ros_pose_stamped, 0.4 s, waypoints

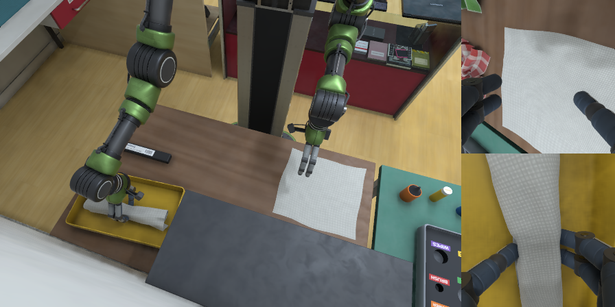R 609 -302 37, 28 1 -96, 96 5 28, 36, tips 0 -27 146, 12 26 147, -12 26 147. L 319 216 102, 53 0 -85, -85 0 -53, 74, tips 0 46 145, 12 -45 147, -12 -46 146. Base. Camera 763 120 902, -45 -16 -88, -29 96 -2
right_pose: {position: {x: 0.6092, y: -0.3024, z: 0.0367}, orientation: {x: 0.682, y: 0.717, z: 0.102, w: 0.097}}
right_gripper: {position: 0.0361}
right_thumb: {thumb_x: 0.0000, thumb_y: -0.0271, thumb_z: 0.1456}
right_index: {index_x: 0.0115, index_y: 0.0261, index_z: 0.1469}
right_middle: {middle_x: -0.0115, middle_y: 0.0262, middle_z: 0.1475}
left_pose: {position: {x: 0.3194, y: 0.2160, z: 0.1018}, orientation: {x: -0.679, y: 0.680, z: -0.195, w: 0.197}}
left_gripper: {position: 0.0742}
left_thumb: {thumb_x: 0.0000, thumb_y: 0.0460, thumb_z: 0.1454}
left_index: {index_x: 0.0115, index_y: -0.0450, index_z: 0.1466}
left_middle: {middle_x: -0.0115, middle_y: -0.0456, middle_z: 0.1463}
base: {forward: 0.0000, left: 0.0000, turn_left: 0.000}

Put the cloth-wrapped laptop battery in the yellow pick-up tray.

right_pose: {position: {x: 0.6279, y: -0.3019, z: 0.0320}, orientation: {x: 0.684, y: 0.718, z: 0.095, w: 0.087}}
right_gripper: {position: 0.0216}
right_thumb: {thumb_x: 0.0000, thumb_y: -0.0081, thumb_z: 0.1394}
right_index: {index_x: 0.0115, index_y: 0.0105, index_z: 0.1425}
right_middle: {middle_x: -0.0115, middle_y: 0.0099, middle_z: 0.1427}
left_pose: {position: {x: 0.3193, y: 0.2160, z: 0.1017}, orientation: {x: -0.679, y: 0.680, z: -0.195, w: 0.197}}
left_gripper: {position: 0.0746}
left_thumb: {thumb_x: 0.0000, thumb_y: 0.0457, thumb_z: 0.1454}
left_index: {index_x: 0.0115, index_y: -0.0452, index_z: 0.1466}
left_middle: {middle_x: -0.0115, middle_y: -0.0459, middle_z: 0.1463}
